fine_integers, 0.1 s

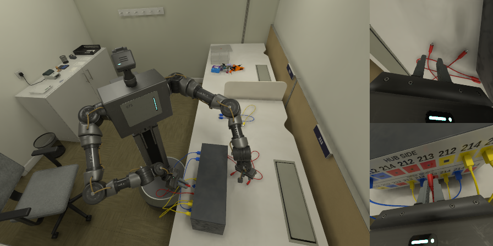R 493 30 147, 48 54 -69, 74 -67 -1, 11. L 636 383 101, 9 23 -97, -96 -25 -15, 28. Base. Camera 925 -137 1127, -63 31 -71, 52 85 -9
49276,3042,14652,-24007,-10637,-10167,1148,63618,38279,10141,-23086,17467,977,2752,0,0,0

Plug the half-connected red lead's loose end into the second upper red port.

49806,3787,13873,-23950,-10678,-10201,49,63608,38511,8817,-23088,17468,979,2752,-1,0,-1
